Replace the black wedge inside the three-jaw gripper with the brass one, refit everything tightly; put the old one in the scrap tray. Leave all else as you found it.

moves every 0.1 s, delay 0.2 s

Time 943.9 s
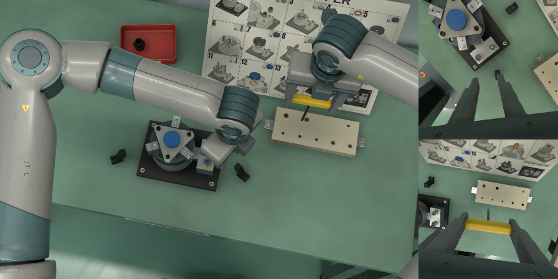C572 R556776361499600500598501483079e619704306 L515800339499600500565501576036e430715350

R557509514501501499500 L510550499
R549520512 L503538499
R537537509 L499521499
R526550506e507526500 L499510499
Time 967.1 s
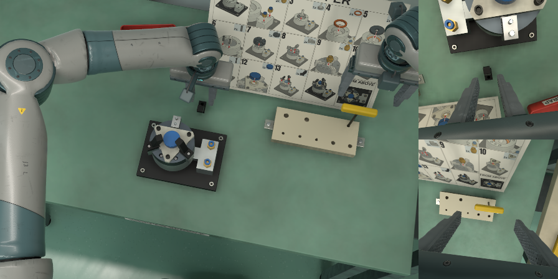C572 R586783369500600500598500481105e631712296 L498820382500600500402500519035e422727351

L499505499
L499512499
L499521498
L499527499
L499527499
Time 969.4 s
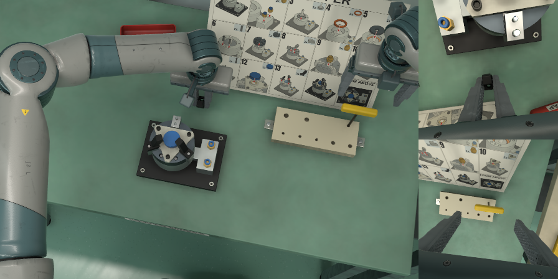C572 R586783369500600500598500481105e631712296 L498826382500600500402500519017e422730352

L491430489e488461493
L487436483e483463491
L482447475
L476466467
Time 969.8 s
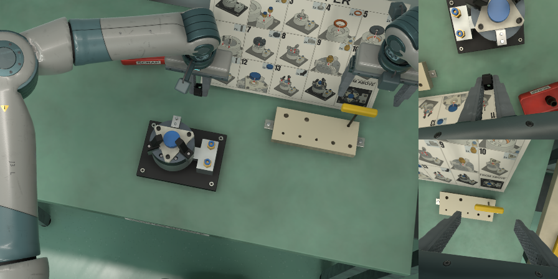C572 R586783369500600500598500481105e631712296 L496800379500600501402500519017e418716350

L470487460
L471508461
L477526469
L486535481e489517502
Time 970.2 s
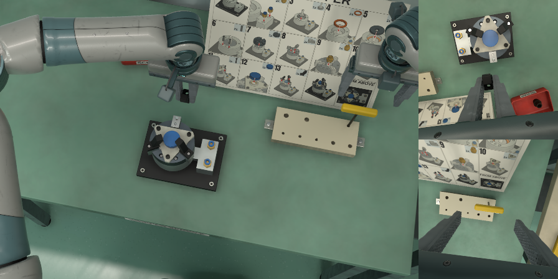C572 R586783369500600500598500481105e631712296 L488790368500600501402500519017e409707346

L493534491
L497524496
L499513498
hold
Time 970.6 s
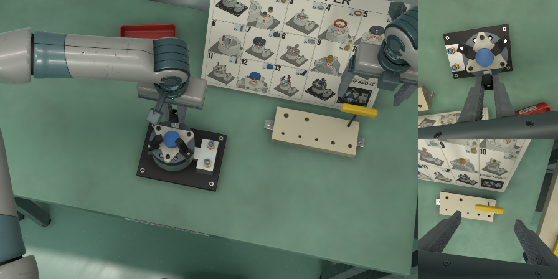C572 R586783369500600500598500481105e631712296 L484799362500600500402500519017e403711346

hold
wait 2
L499503499
L499507499
L499511499
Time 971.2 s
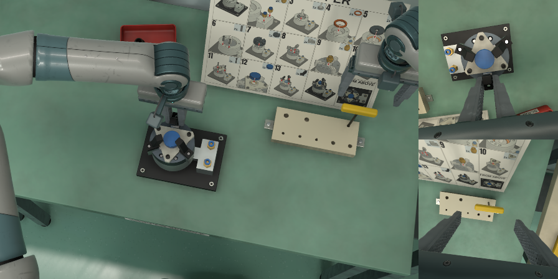C572 R586783369500600500598500481105e631712296 L484803362500600500402500519017e403713346

L500511499
L499511499
L499510499
L499511499
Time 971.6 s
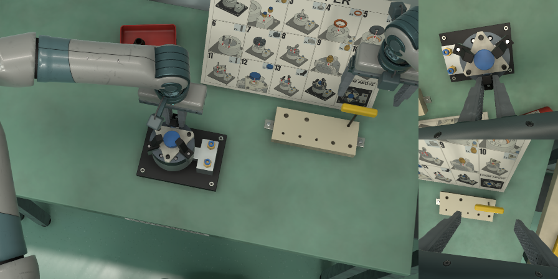C572 R586783369500600500598500481105e631712296 L484805362500600500402500519017e403715347

hold
L499506499
L499502499
L499498499
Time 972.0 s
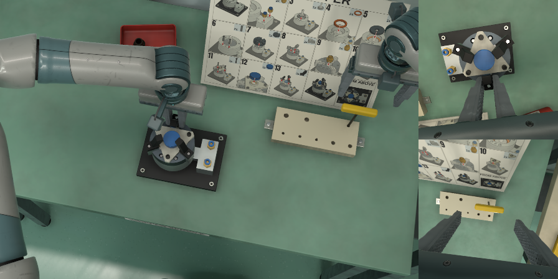C572 R586783369500600500598500481105e631712296 L484806362499600500402499519017e404715347

L499495499
hold
hold
hold
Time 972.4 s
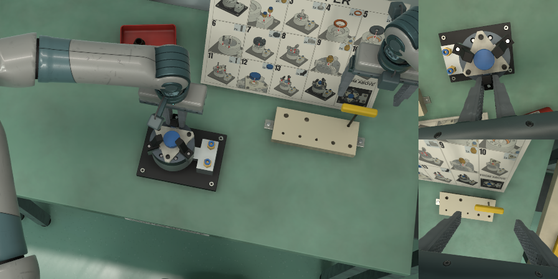C572 R586784369500600500598500481105e631712296 L484806362500600500402500519017e403715347

L499498498
hold
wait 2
L499499499500500500518
hold
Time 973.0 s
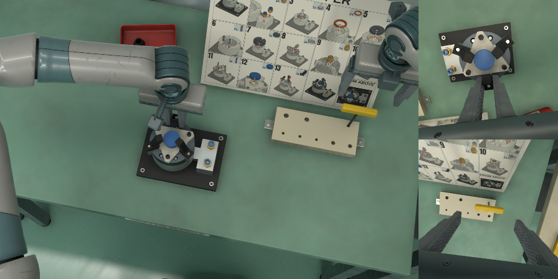C572 R586783369500600500598500481105e631712296 L484806362500600500402500519017e403715347

hold
hold
L499496499
L499487499
L500475499
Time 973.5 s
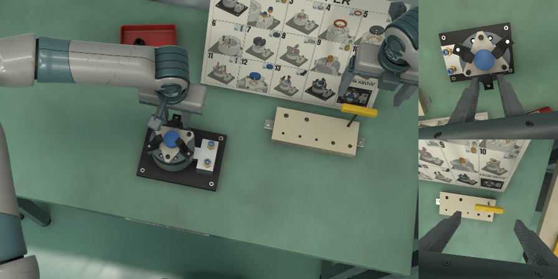C572 R586783369500600500598500481105e631712296 L484806362500600500402500519035e403715347

L499462498
L495454498
L485452498
L471459497e473480486
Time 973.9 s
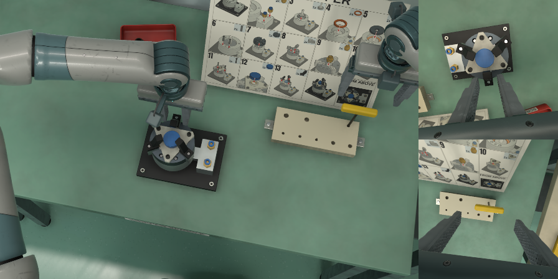C572 R586783369500600500598500481105e631712296 L484799362500600500402499519035e403712346

L454469496e458485481
L442479495e449492477
L435486494e443499474
L435489494e443503472
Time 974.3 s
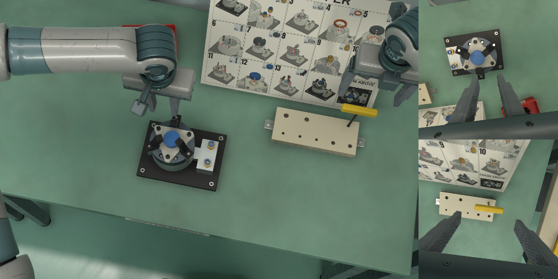C572 R586783369500600500598500481105e631712296 L476785361500600501402500519035e394704341

L438490494e447504471
L444492495e455505473
L456494495
L470496497
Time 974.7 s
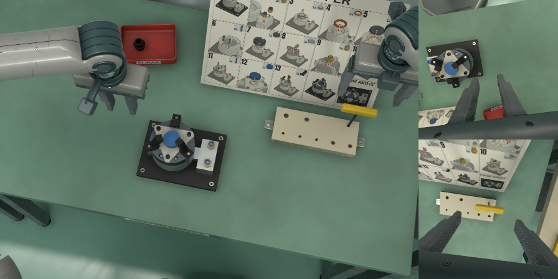C572 R586783369500600500598500481105e631712296 L455781360500600501402500519035e375704332

L484497498
hold
hold
hold
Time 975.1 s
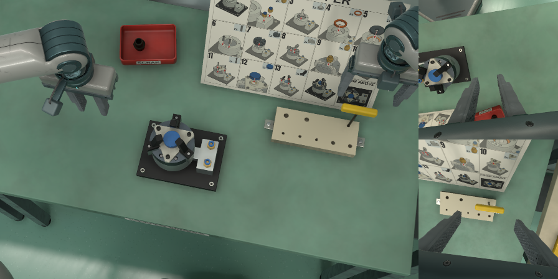C572 R586783369500600500598500481105e631712296 L443779359500600501402500519035e365705325

hold
hold
hold
hold
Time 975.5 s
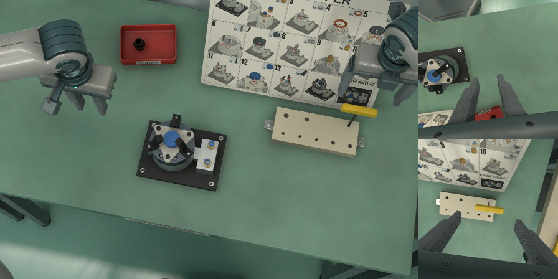C572 R586783369500600500598500481105e631712296 L443779359500600500402500519035e365705325

hold
hold
hold
hold
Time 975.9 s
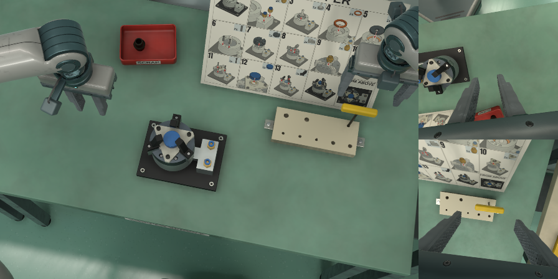C572 R586783369500600500598500481105e631712296 L443779359500600500402500519035e365705325

hold
hold
hold
hold
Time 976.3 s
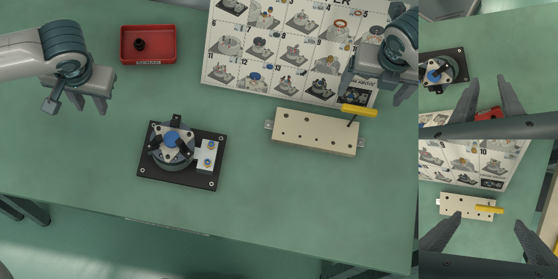C572 R586783369500600500598500481105e631712296 L443779359500600500402500519035e365705325

done
